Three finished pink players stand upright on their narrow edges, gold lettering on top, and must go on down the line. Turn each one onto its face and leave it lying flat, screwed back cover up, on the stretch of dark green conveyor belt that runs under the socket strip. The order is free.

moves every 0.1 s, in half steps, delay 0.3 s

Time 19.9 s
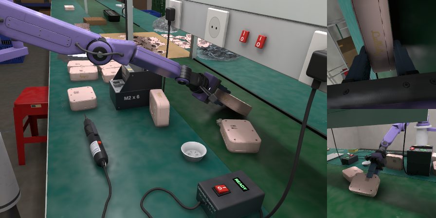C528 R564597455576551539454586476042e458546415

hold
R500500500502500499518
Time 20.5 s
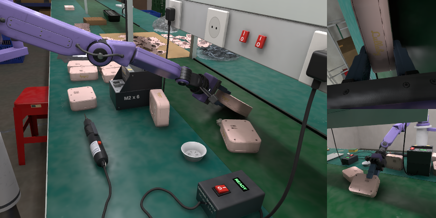C528 R564597455577551539455586477042e458547416

R500500500
R500502500
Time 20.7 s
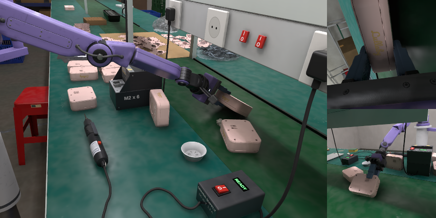C528 R564597455577551539455586477053e458547415

R495508497e500496497
R488516495
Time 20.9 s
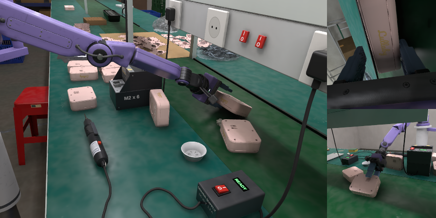C528 R564597455577551539455586477060e458547415

R486518493
R482518491
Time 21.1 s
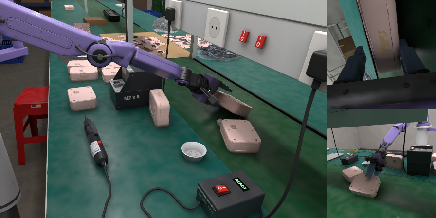C528 R564597455577551539455586477060e458547416

R476510487
R469498482498500501500
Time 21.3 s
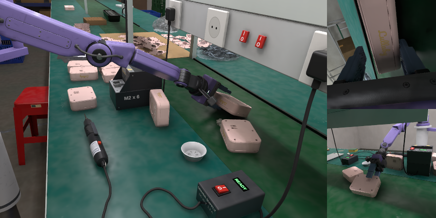C528 R562599454577551539455586477060e457547415

R463480481498502507500
R460462481498504510500
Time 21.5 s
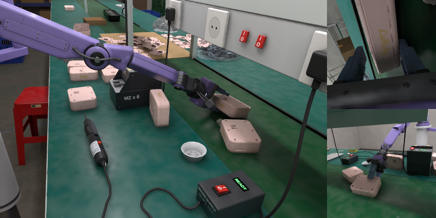C528 R560601453577551539455586477060e456549413

R458452481495506512500
R452450478493506516500
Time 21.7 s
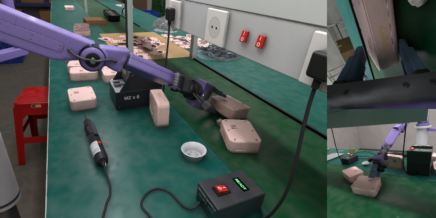C528 R557601451577551539455586476060e453548410

R445448476493506519500
R441452471494508521500
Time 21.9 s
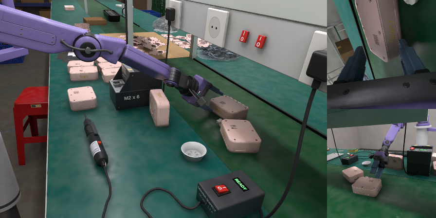C528 R553597449576554537451584477060e452538407

R437456469493508522500
R432460466491508523500
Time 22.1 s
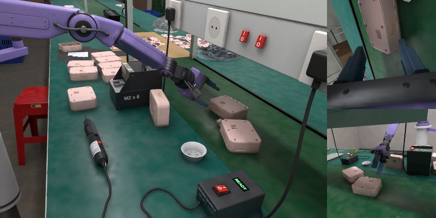C528 R548591446573559534446580476060e451525406

R425464464491510523500
R421470462491510523500
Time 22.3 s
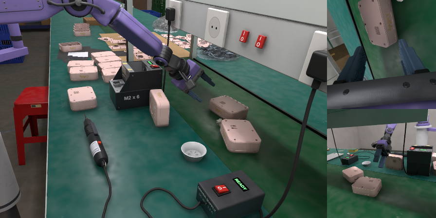C528 R541585443569565530439576476060e450510406

R415480465489510525500
R412492467491510526500
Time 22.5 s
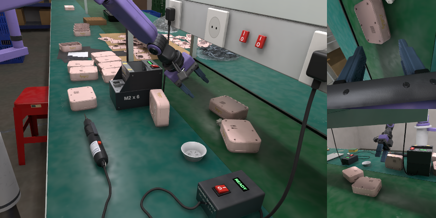C528 R534581439564572526432569476060e449496406

R413508474491510523500
R424522481493508519500
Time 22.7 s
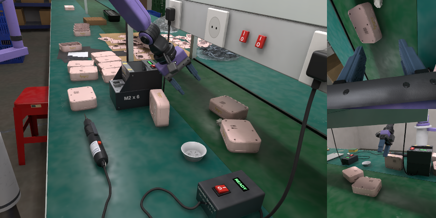C528 R525577435559578521426563476060e447484407

R444524490495504512500
R465520496496502508500
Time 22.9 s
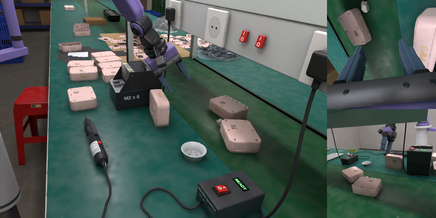C528 R515576431552584516419554477060e446475409

R483510499
hold
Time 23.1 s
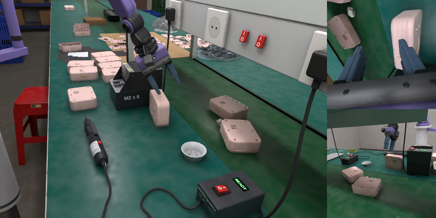C528 R506578429546588512415548479060e445471411

hold
R501516502
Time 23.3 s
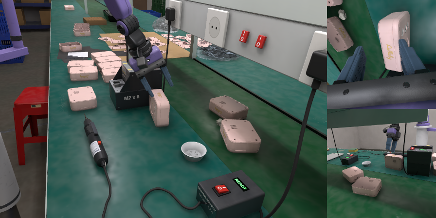C528 R502580429544589510413545479060e444471411

R503530503
R503536503500502500500
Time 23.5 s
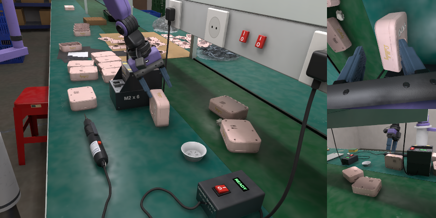C528 R502580428543590510413545479060e444471411

R501538502
R500538500
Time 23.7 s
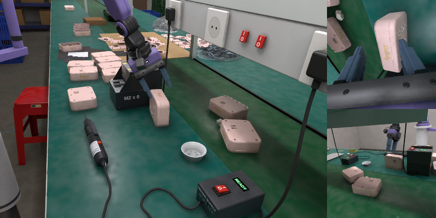C528 R502581429543590510413544479060e445472411

R497532500
R490520498
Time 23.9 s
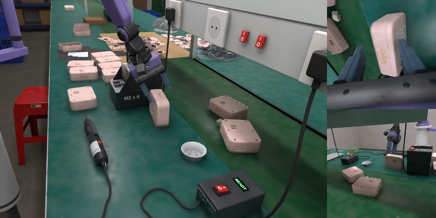C528 R502585429543590510413544479060e446476411

R486510496
R479506494500500506500
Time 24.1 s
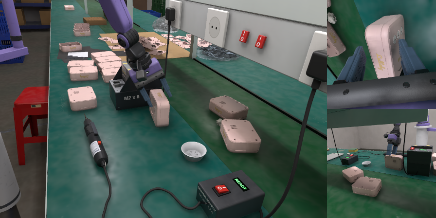C528 R502590429543590510413544479060e447480411

R476502494498500510500
R476500494498500510500
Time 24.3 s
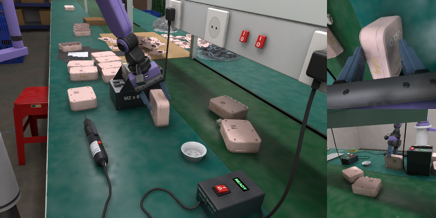C528 R502592429544589510413545479060e446482410

R478500495498500510500
R487500498
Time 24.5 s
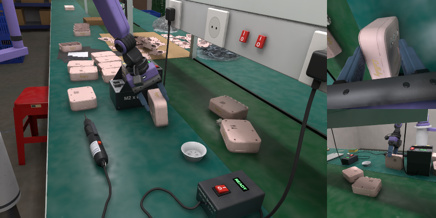C528 R499592428542590510412544479060e445482410

hold
hold
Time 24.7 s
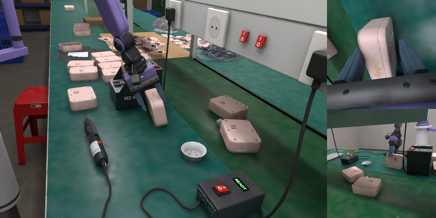C528 R497592427539592509411540479060e446480411

hold
R500500500500500500478
